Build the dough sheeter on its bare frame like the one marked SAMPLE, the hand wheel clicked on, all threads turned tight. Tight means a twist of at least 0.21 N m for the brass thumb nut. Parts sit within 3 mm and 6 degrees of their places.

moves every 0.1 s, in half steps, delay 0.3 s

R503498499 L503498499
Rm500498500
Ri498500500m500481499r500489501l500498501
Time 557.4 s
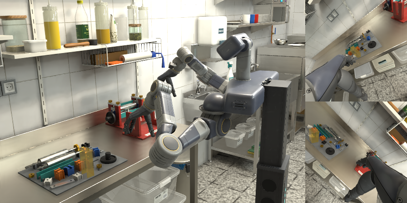C516 R512608667500600500414500550096t515488623i521606624m504606625r487607622l472604602e576593710 L481631584500600500586500450096t515512623i521394624m504394625r487393622l472396602e505617501

R504500500i496500500m500456485r500458494l502476507
Ri495500500m502444462r502436467l506446496
Rm502458456r503448447l507438468
Ri498500500m502481468r502475456l504461454
Rl502488462
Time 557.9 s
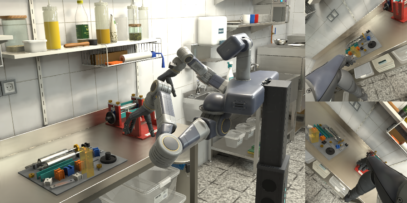C516 R512608667500600500414500550087t515488623i518605624m504573618r487578620l473590608e576593709 L481630584500600500586500450096t515512623i521394624m504394625r487393622l472396602e505617501

Rm500499494l500500484
Rm500500495r500501495l501500495
R502496501 L503496502
R502486501e500488500 L503486502e499486502
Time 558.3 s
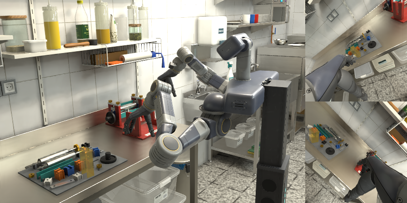C516 R512608667500600500414500550072t515488623i516605624m506543579r490539571l478539563e576593710 L481630584500600500586500450096t515512623i521394624m504394625r487393622l472396602e505617501

R503472499l500501499e500474500 L503472499e500474500
R504460500e500464500 L503460499e499464502
R504452500e498458499 L503452499e496456502
R503448499e498454499 L503448499e496452502
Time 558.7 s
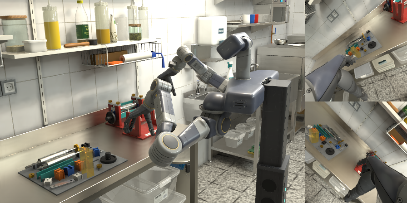C516 R512606667500600500414500550072t515488623i516605624m506543574r490540567l479538560e576592709 L481628584500600500586500450096t515512623i521394624m504394625r487393622l472396602e505615501

R503452499e498456499 L503450499e496454502
R504456500e500458500 L504456500e498458503
R504458500e500460500 L503458502e499458502
R503462499e500462500 L503462502e500460500
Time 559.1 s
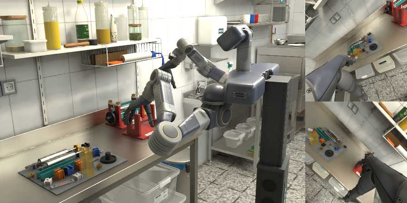C516 R512595667500600500414500550072t515488623i516605624m506543574r490540566l479539560e575583709 L481618584500600500586500450096t515512623i521394624m504394625r487393622l472396602e505606502

R503462499e500464500 L503460499e499462502
R503462502e500466500 L503462499e499466502
R504464500e499466502 L503464499e499466502
R503462499e499462502 L504462500e500462500
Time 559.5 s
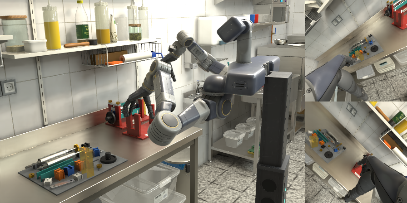C516 R512587667500600500414500550072t515488623i516605624m506543574r490540566l479539560e575574709 L481609584500600500586500450096t515512623i521394624m504394625r487393622l472396602e505597502

R503458499e500458500 L504456500e500456500
R504458500e500460500 L503458499e499460502
R504458500e500462500 L503458499e499462502
R502464501e500464500 L503464499e499464502
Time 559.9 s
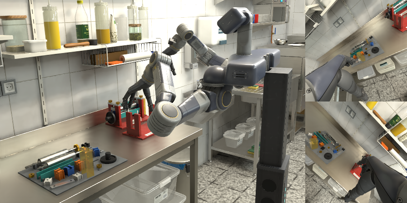C516 R512578667500600500414500550072t515488623i516605624m506543574r490540566l479539560e575565709 L481601584500600500586500450096t515512623i521394624m504394625r487393622l472396602e505589502

R502474501e501470503 L502474501e501470498
R504486500e501482503 L503486502
hold
hold
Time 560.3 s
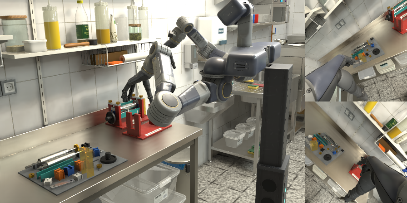C516 R512570667500600500414500550072t515488623i516605624m506543574r490540566l479539560e575557709 L481593584500600500586500450096t515512623i521394624m504394625r487393622l472396602e505580501

L503498499
hold
hold
Re489514498
Re475528492
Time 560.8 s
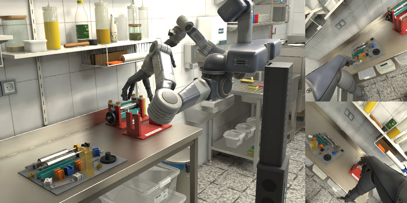C516 R512569667500600500414500550072t515488623i516605624m506543574r490540566l479539560e576555710 L481592584500600500586500450096t515512623i521394624m504394625r487393622l472396602e505578501

Re472538493
hold
hold
hold
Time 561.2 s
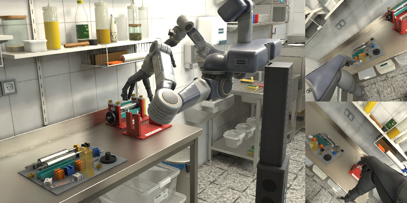C516 R512569667500600500414500550072t515488623i516605624m506543574r490540566l479539560e573557709 L481592584500600500586500450096t515512623i521394624m504394625r487393622l472396602e505578501

hold
B502501501
B508504505
B516507509
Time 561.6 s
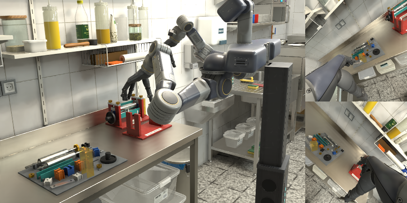C516 R512569667500600500414500550072t515488623i516605624m506543574r490540566l479539560e571560708 L481592584500600500586500450096t515512623i521394624m504394625r487393622l472396602e505578501

B524511513
B531514516
B537517520
B541520523
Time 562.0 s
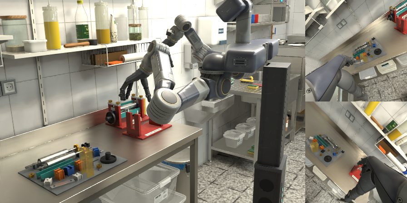C516 R507569666500600500413500549072t515488623i516605624m506543574r490540566l479539560e566560708 L478591582500600500587500451096t515512623i521394624m504394625r487393622l472396602e503578500

B545522526
B549524528
B552525529
B553526530
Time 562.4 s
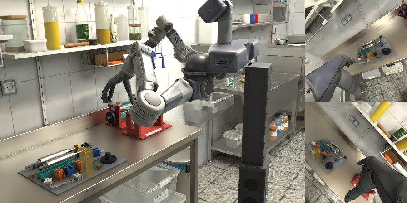C516 R482569661500600500410500543072t515488623i516605624m506543574r490540566l479539560e542560707 L459592576500600500590500457096t515512623i521394624m504394625r487393622l472396602e491578496

B554526530
B553525530
B551524528
B548523527
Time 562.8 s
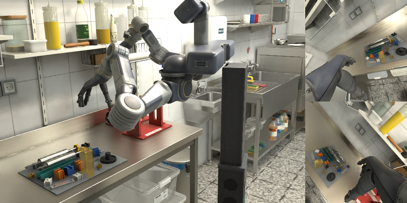C516 R451569652500600500406500535072t515488623i516605624m506543574r490540566l479539560e507560703 L436592564500600500594500465096t515512623i521394624m504394625r487393622l472396602e475578488

B545521525
B540519523
B535516519
R505498503 B529513516
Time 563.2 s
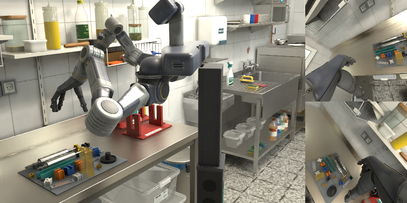C516 R422569640500600500404500527072t515488623i516605624m506543574r490540566l479539560e473560696 L414592552500600500596500473096t515512623i521394624m504394625r487393622l472396602e460578479

B522510512
B514507508
B507503504
hold
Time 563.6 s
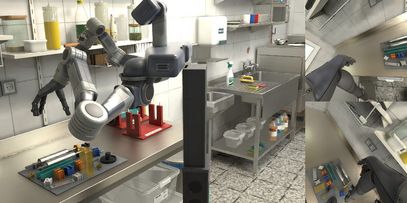C516 R403569631501600500402500521072t515488623i516605624m506543574r490540566l479539560e450560690 L400592542500600500598500479096t515512623i521394624m504394625r487393622l472396602e450578472

hold
hold
hold
hold
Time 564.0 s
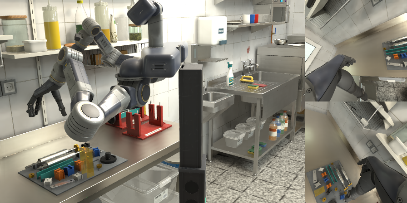C516 R401569629500600500402500520072t515488623i516605624m506543574r490540566l479539560e444560688 L398592541500600500598500480096t515512623i521394624m504394625r487393622l472396602e447578470

R504520505t500505501i500495501e513500514 L505484484
R513544510500502500500t500512501i500489501e526504531 L516470465
R519570511499504502500i500488501e539502541 L528472440e571492474
R521590512499506502500t500513500i500487500e547494543 L536486422e596508470
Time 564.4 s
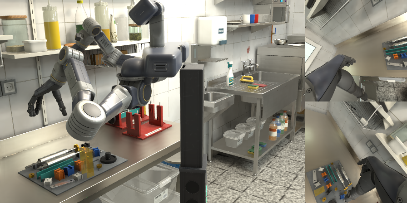C516 R400570630500600500402500520072t515488623i516605624m506543574r490540566l479539560e444560688 L398592541500600500598500480096t515512623i521394624m504394625r488393622l472396602e447578470

R519598511500506500500t500513500i500487500e545488538 L540500412e595536479
R513602510500508500500t500514500i500487500e530508529 L536510410
R508604509500508500500t500514500i500487500e512534516 L532518410e571570502
R507604508500508500500t500505500i500495500e503548511 L529524410e563572511
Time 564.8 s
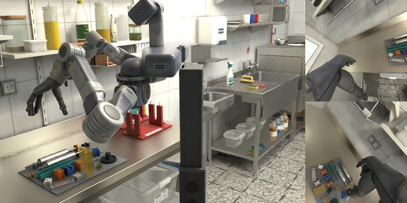C516 R403586632500600500403500524049t515503624i516590625m506543574r490540566l479539560e451560696 L403587526500600500598500480096t515512623i521394624m504394625r487393622l472396602e461578465

R507602508500508500500t501519497i501481497m500500498r500500498l500500498e500548507 L531530411e566566518
R511600509500508500500t500502500i499497500m501500500r500500499l501500500e500548504 L535536416e566558522
R514600508500510500500t500501500m500500501e501550503 L536544422e553564528
R512600507499510502500r500500501l500500501e500566500 L532550429e524578539
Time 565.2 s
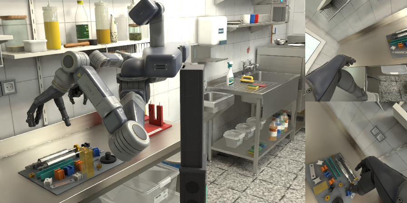C516 R405609633500600500404500529029t515516624i516576625m506543574r490540566l479539560e456565700 L410592506500600500598500480096t515512623i521394624m504394625r487393622l472396602e478592465

R509602505499508502500 L521554448e500580544
R506604506500508500500i500501500 L510552471e493568540
R505602507500508500500 L504530489e493538524
R506602506500508500500 L503508499
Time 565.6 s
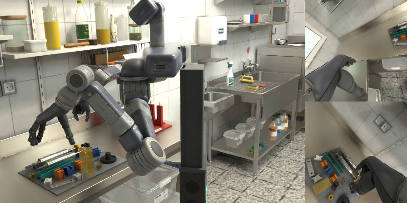C516 R407632635500600500407500536024t515520624i515573625m506543575r490540566l479539559e456577701 L417602490500600501598500480096t515512623i521394624m504394625r487393622l472396602e489608472

R509602505502508501500
R507600504502506501500e504552486
R505594503500504500500e504544486
R503588502499504502500e505542484
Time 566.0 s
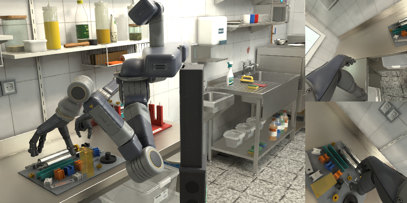C516 R408655636501600500409500541024t515519624i515574625m506543575r490540566l478539560e457590699 L417608487500600500598500480096t515512623i521394624m504394625r487393622l472396602e488617478

R503570502e505534487
R503548502e503522490
R502524501500500500500
hold
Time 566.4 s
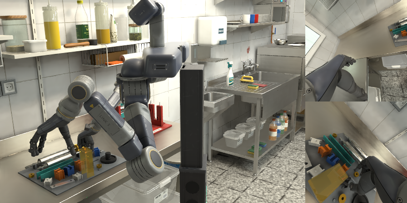C516 R408675636500600500410500544024t515519624i515574625m506543575r490540566l478539560e458600696 L417608487500600500598500480096t515512623i521394624m504394625r487393622l472396602e488617478

hold
hold
hold
L503498502
R505498503 L505498503
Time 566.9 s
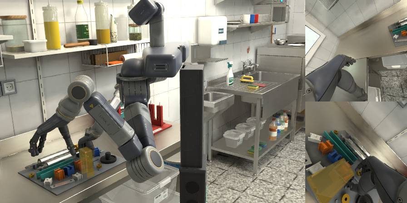C516 R408680636500600500410500544024t515519624i515574625m506543575r490540566l478539560e458603694 L417608487500600500598500480096t515512623i521394624m504394625r487393622l472396602e488617478

L506496501
hold
L503498502
hold
R502502501
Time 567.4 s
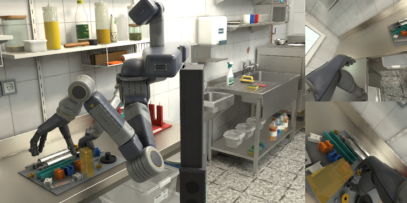C516 R409679636500600500410500544024t515519624i515574625m506543575r490540566l478539560e458603695 L417607487500600500598500480096t515512623i521394624m504394625r487393622l472396602e488617478

R504510500
R508522498498502499500
R507532500
R504538500
R502534501
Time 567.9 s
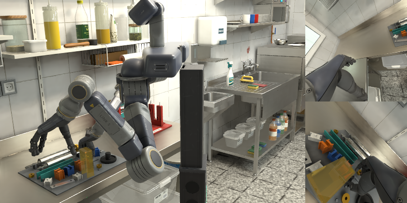C516 R409681636500600500410500545024t515519624i515574625m506543575r490540566l478539560e458604695 L417608487500600500598500480096t515512623i521394624m504394625r487393622l472396602e488617478

R503526499e498508492
R502514501
hold
hold
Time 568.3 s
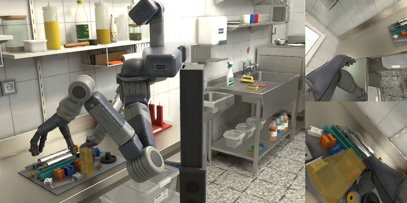C516 R409689636501600500411501545024t515519624i515574625m506543575r490540566l478539560e459608693 L417607487500600500598500480096t515512623i521394624m504394625r487393622l472396602e488617478

R503498502
Rt500504500i500496500
Rt500505500
Ri500496500
Rt500503500i500496500
Rt500503500i500496500
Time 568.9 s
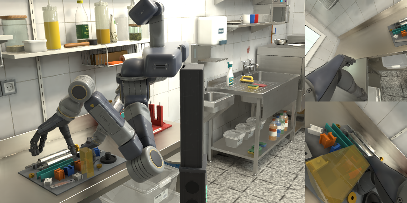C516 R409690636500600500411501545024t515520624i515573625m506543575r490540566l478539560e459608692 L417608487500600500598500480096t515512623i521394624m504394625r487393622l472396602e488617478

Ri500495500
Rt500503500i499500500
Rt500502500i500497499
Rt500509498i501491497m500500497r500500498l501500498
Rt501514496i503484495r500500497
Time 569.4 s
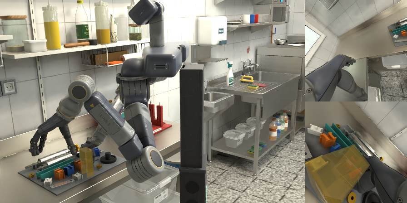C516 R409690636500600500411501545016t515525624i515568626m506543575r490540566l478539560e459608692 L417608487500600500598500480096t515512623i521394624m504394625r487393622l472396602e488617478

R502496501t501516496i502484496m500500497l501500497
R502474501i502484496m500500497r500500497
R503448506m500500497r500500497l501500498
R512436528m500500497l501500498e511462532
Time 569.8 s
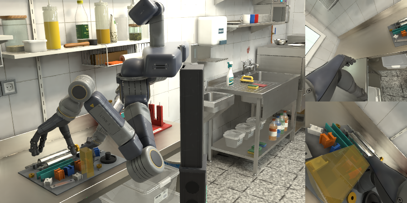C516 R409690636500600500411501545014t515527624i515567625m506544572r490540565l479539558e459608692 L417608487500600500598500480096t515512623i521394624m504394625r487393622l472396602e488617478

R521440552500504500500m500500497r500500497l500500498e528452547
R529456577500506500500e551452555
R532474593500506500500m500500497r500501497l500500498e568452558
R535486599500508500500e577456551
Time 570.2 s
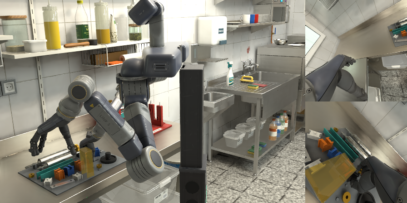C516 R410681638500600500411500545013t515527624i515566625m506544569r490540561l479539555e460604696 L417608487500600500598500480096t515512623i521394624m504394625r487393622l472396602e488617478

R535492599500510500500m500500497r500501498l500501498e578454545
R536498597500510500500e578456536
R536500597500510500500e576454528
R536502597500510500500m500501499r500501499l500501499e576458521
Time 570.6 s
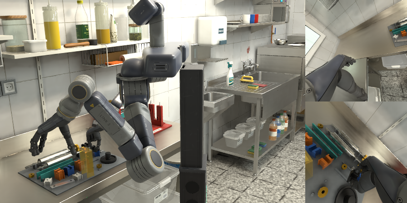C516 R417674657500600500413500550014t515527624i515566625m506544566r490540558l479539553e474594708 L417607487500600500598500480096t515512623i521394624m504394625r487393622l472396602e488617478

R534504596502510501500e570462515
R534508596502510501500e575482507
R534512596501510498500r499501499l500501499e581492503
R534516596500510500500e568492498
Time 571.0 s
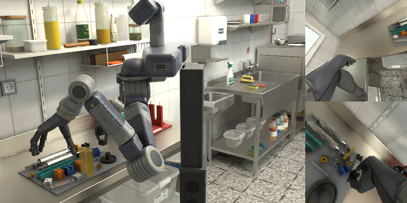C516 R424675678500600499417501556014t515527624i515566625m506544564r490541557l478541552e492584715 L417607487500600500598500480096t515512623i521394624m504394625r487393622l472396602e488617478

R534522594500508500500e548486498
R529534582500506500500e533502496
R525544565e521514496
R515544534
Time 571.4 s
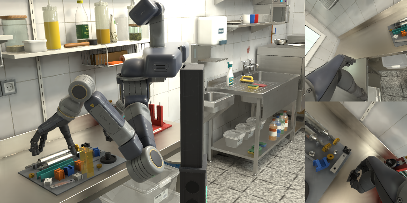C516 R432678699500600500422500562014t515527624i515566625m506545563r490542556l478542551e508581715 L418607487500600500598500480096t515512623i521394624m504394625r487393622l472396602e488617478

R506540510
R501524498
hold
hold
